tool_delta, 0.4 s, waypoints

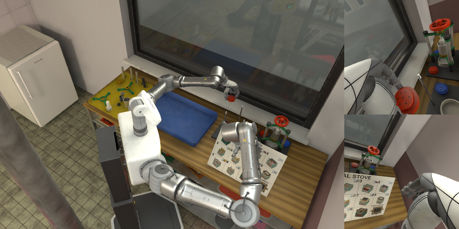R 349 1151 806, 0 100 0, 96 0 27, 104, tips 9 -10 133, 25 112 135, 6 113 135, -11 113 131. L 392 1336 1374, 4 99 -13, -97 1 -25, 33, tips 13 -16 134, 17 -81 135, 7 -49 68, -11 -46 60. Base. Camera 2407, -1 74 67, 100 1 0

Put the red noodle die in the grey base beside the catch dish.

R498501501500500500500t500500500m500500500r500500500 L498499533500500500485t502476496i502523495m500501500r500500500 B500500500
